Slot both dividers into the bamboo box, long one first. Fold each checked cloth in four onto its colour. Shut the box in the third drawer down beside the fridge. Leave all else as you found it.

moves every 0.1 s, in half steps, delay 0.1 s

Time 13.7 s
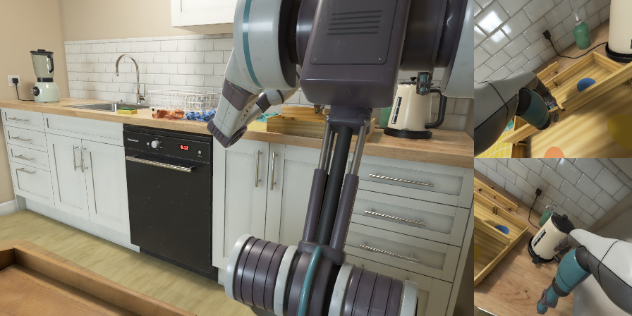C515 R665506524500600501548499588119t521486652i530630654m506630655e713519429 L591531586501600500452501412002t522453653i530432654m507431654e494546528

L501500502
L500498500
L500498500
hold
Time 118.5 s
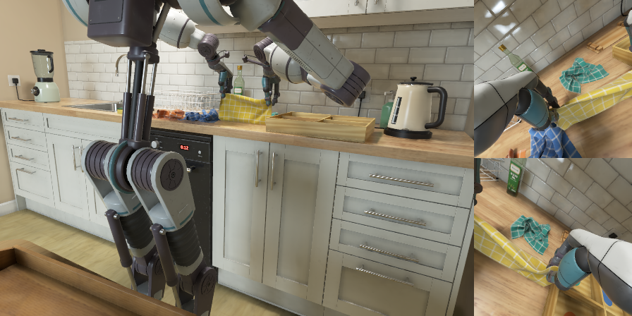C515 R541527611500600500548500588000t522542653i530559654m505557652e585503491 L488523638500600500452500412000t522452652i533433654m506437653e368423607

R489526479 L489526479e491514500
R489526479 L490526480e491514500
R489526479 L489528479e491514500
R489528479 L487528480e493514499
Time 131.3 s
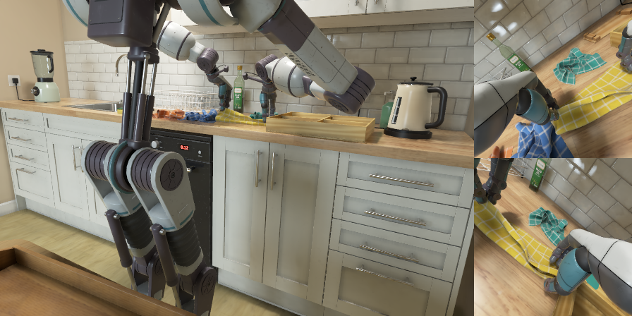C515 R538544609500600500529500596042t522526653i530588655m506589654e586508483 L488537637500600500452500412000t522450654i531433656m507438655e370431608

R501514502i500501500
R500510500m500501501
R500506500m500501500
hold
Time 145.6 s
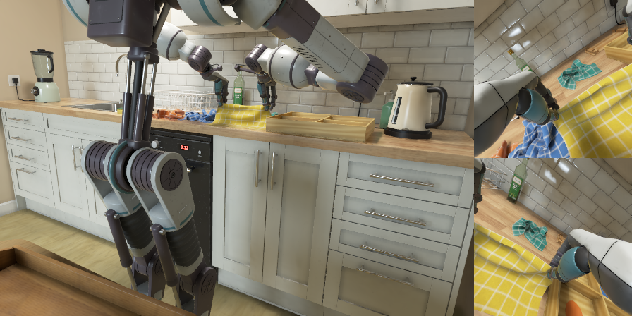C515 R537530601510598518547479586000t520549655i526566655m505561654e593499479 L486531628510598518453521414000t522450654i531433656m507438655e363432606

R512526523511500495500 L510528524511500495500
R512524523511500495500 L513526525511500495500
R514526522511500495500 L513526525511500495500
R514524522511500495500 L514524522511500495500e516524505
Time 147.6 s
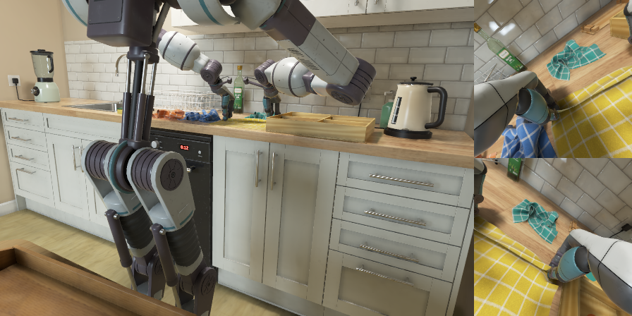C515 R543549612500600501548499588000t521549655i526566655m505561654e588501487 L492550639500600500452500412000t522450654i531433656m507438655e377439610

hold
Rt504533486i503478491m502491495 Lt503468487i498521491m500509495
R503506501t503519492i503489495m501502498 Lt501483493i498507497m499499498
Rt501491499i503516501m500520501 Lt499511499i499486499m499480500
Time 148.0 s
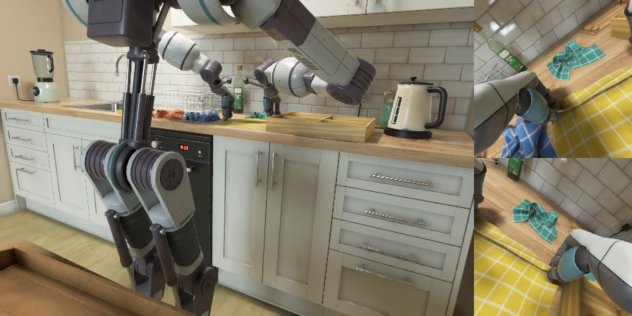C515 R543549612500600501548499588000t521549654i527567656m505562654e588502487 L491550639500600500452500412000t523449654i534433656m506438654e377439610

Rt500473499i503526500m501532501 L499506503t498527499i498477499m500464502
Rt501474500i502529499 L500504504t500529501i498474499m500472500
R502502504t500475499i501524498m501515499 L503502505t499525500i498473499m500483499
R503502505t500488499i501518497m500509499 Lt500512500i497480498m500488499
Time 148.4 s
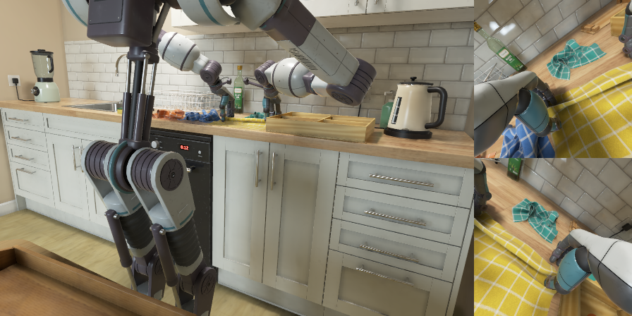C515 R543549612500600501548499588050t522524653i530596654m506592655e588502487 L491551640500600500452500412050t522476654i530405655m506406654e377439610

R503500505t499492500i500506500m500507500 L502500504t500508500i498486498m500493500
R503500505t499496500i500499501m500504500 L502500504t500505500i500499500m500498500
R502500504t500499500i500495501 L502500504i501507501m500502500
R502500504t500501500i500496501 L504500503
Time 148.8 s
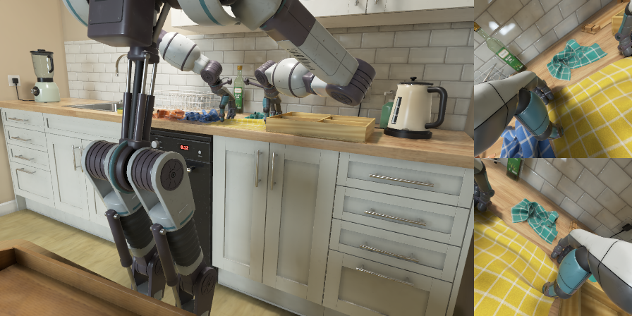C515 R544549613500600501548499588063t521516653i530601654m506598655e588502487 L492551640500600500452500412066t521484653i529395653m506400654e377439610

R504500503 L502500504t500494500i501502501m500501500
R504502503t500501500 L502502504t501487499i500502501m500501500
R502502504 L502502504t501482498i500506500m500503499
L502502504t500501500i500501500m500501500
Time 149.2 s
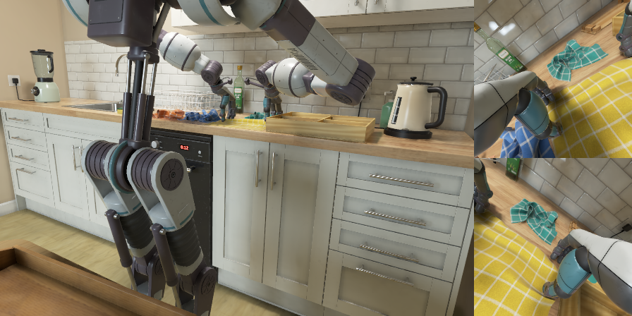C515 R544549614501600501548499588061t521517653i530598655m506598654e588502488 L492551641500600500452500412050t522473653i530402655m506402654e378439611

R502500504 L502500504t499500500i500504499m500503500
R502500504e505494504 L502500504t499511501i500498500m500499501
R502500504 L502502504t500508500
R502502504 L502502504
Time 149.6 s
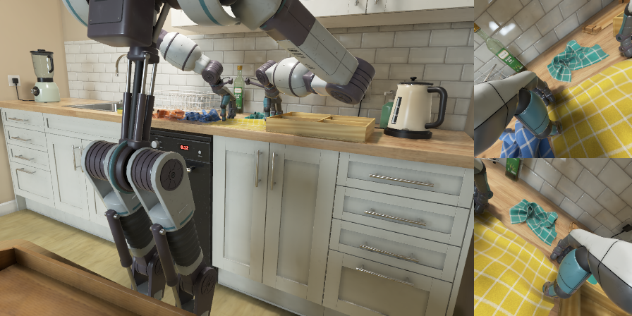C515 R544549614501600501548499588061t521517653i530598655m506598654e588501488 L493551642500600500452500412054t521478653i530403654m506403654e378439611

R503500505 L502500504
L502502504
R502500504 L502502504
hold
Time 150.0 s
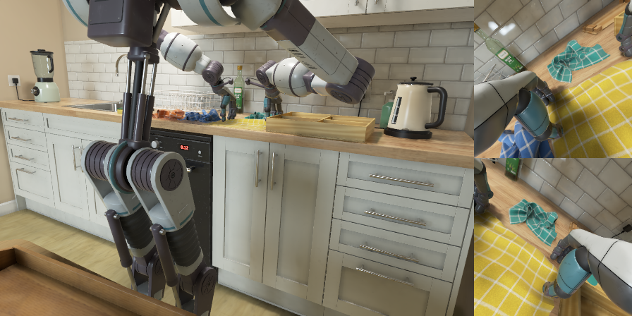C515 R545549615501600501548499588061t521517653i530598655m506598654e588501489 L493551643500600500452500412060t521482653i530402654m506402655e379440611

hold
R500502500
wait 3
R500492500 L500492500
R500482500498500501500 L500482500e500484500
R500470500 L500470500e497476499
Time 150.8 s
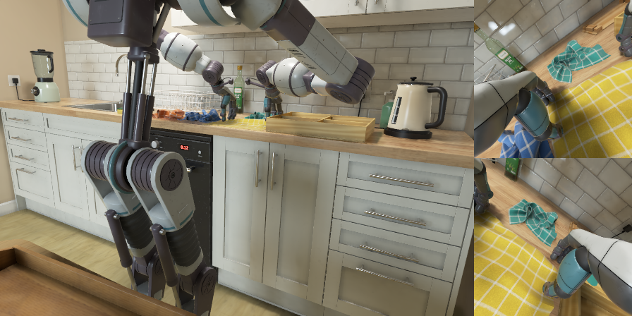C515 R545549615501600501548499588061t521517653i530598655m506598654e588501489 L493550643500600500452500412060t521483653i530402654m506402655e379440611

R500466500 L500466500e494476496
R500470500 L500468500
R500476500 L500476500
R499492498 L500492500
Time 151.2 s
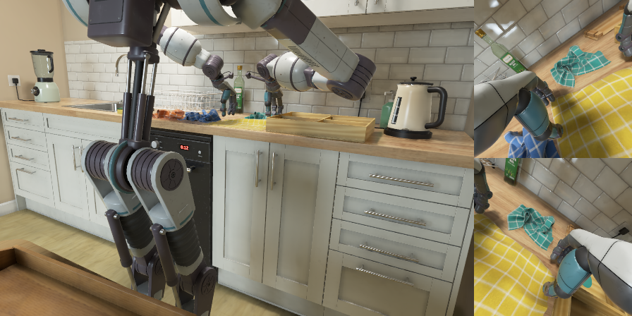C515 R545541615500600500548500588061t521517653i530598655m506598654e589497490 L493542643500600500452500412060t521483653i530402654m506402655e377434610

hold
hold
hold
R497502495t500502500i500498500m500498500 L496502493t500498500i500502500m500502500
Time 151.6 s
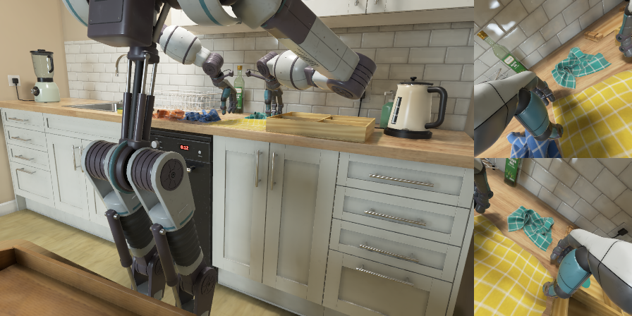C515 R545541615500600500548500588061t521517653i530598655m506598654e589497490 L493542643500600500452500412060t521483653i530402654m506402655e377434610

R494504488t500503500m500499500 L491504487t500496500m500501500
R485506476t500508499i500494499m500497499 L485506479t500492500i500504500m500502500
R481508467t500501500i500499500m500499500 L480508470t500500501i500501500
R478512462502500499500 L476512463e478504496
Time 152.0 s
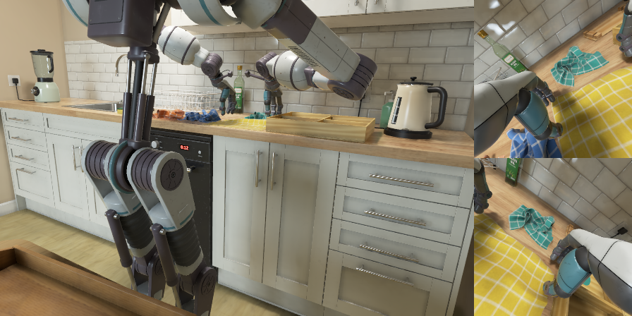C515 R544541613500600500548500588055t522521653i530595655m506597654e589498489 L492543640500600500452500412055t521479653i530404655m506403655e375435610

R478514462 L475514464t500503500e480504497
R484518472 L484518472
R492524484 L491524487m500499500
R497526495e499504494 L496528497
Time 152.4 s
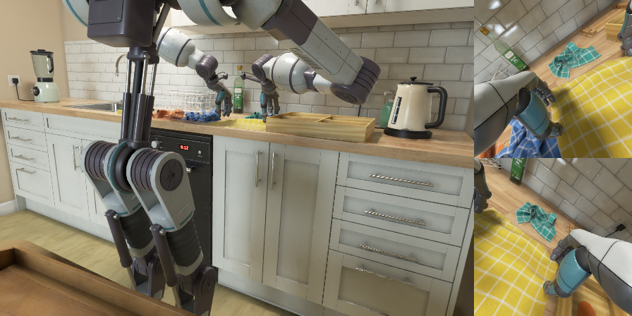C515 R539544605501600501548498588055t521520653i530596655m506596654e590501484 L487546633500600500452501412055t521480653i530404655m506404655e371437609

R500524500e500500496 L500526500
R501518502 L500520500
R499516498 L500514500
R499510498 L499510498
